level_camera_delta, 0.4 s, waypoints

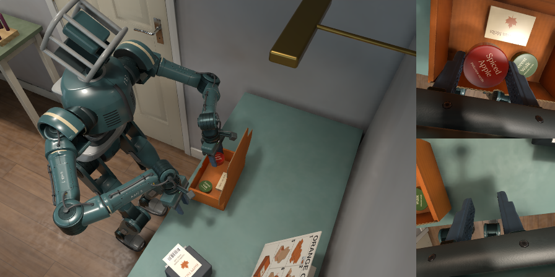R -120 1128 605, 21 98 -7, -39 1 -92, 32. L 8 1151 834, 16 98 -8, -42 0 -91, 55. Base. Camera 2061, -2 78 63, 100 3 0

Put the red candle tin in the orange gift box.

R500500500 L496540512500500500494 B500500500
